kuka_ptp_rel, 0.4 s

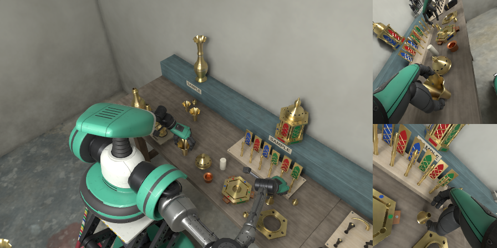R joints 83 107 -82 121 71 -46 31, 436 -460 68, 0 0 -100, 99 -14 0, 38, tips 15 20 124, 24 73 125, 6 74 125, -10 40 66, -21 39 60. L joints 54 42 -51 128 64 -71 0, 405 10 64, 2 -5 -100, -37 93 -6, 48, tips 15 -13 124, 24 -80 125, 6 -72 125, -10 -40 64, -22 -39 58. Torso joints 189. Base. Camera -245 -652 1208, 49 48 -73, 65 -76 -7

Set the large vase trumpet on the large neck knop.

R: GRIP(39.2)
L: PTP_REL {A1 0.35, A2 -0.10, A3 0.19, A4 0.06, A5 0.31, A6 -0.36, A7 0.17}
L: GRIP(30.7)
L: SET_thumb({thumb_x -0.4, thumb_y -2.8, thumb_z -0.5})
L: SET_index({index_x -0.9, index_y 4.8, index_z 0.3})
L: SET_middle({middle_x -0.9, middle_y 4.3, middle_z -0.4})
L: SET_ring({ring_x 0.5, ring_y 0.1, ring_z -2.9})
L: SET_little({little_x 0.7, little_y -1.1, little_z -1.4})
